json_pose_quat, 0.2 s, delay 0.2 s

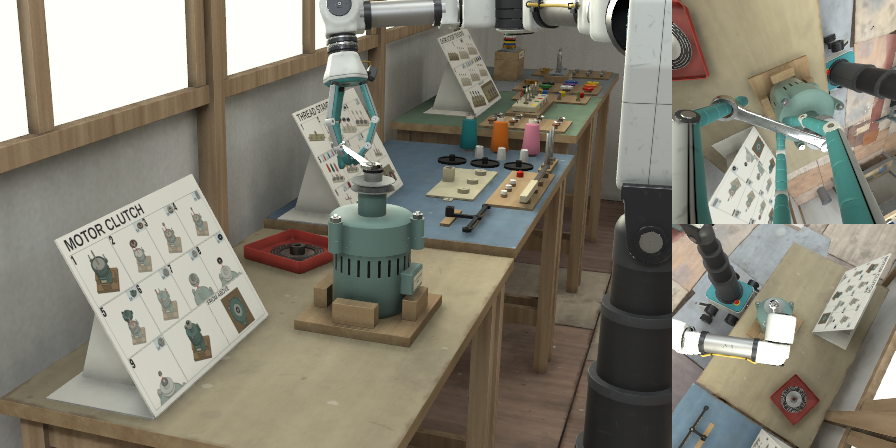R 541 -282 280, -19 27 -95, -56 76 32, 40, tips 0 -68 199, 2 2 199, -8 -1 198. Base. Camera 59 1417 696, 28 -91 -29, -96 -29 1
{"arm": {"position": [0.541, -0.282, 0.280], "rotation": [0.048, 0.305, -0.938, -0.157], "gripper": 0.040, "thumb": [0.000, -0.068, 0.199], "index": [0.002, 0.002, 0.199], "middle": [-0.008, -0.001, 0.198]}, "base": [0.000, 0.000, 0.000]}

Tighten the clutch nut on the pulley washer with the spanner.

{"arm": {"position": [0.506, -0.297, 0.280], "rotation": [0.021, 0.137, -0.976, -0.166], "gripper": 0.037, "thumb": [0.000, -0.067, 0.199], "index": [-0.001, 0.002, 0.198], "middle": [-0.005, -0.002, 0.197]}}
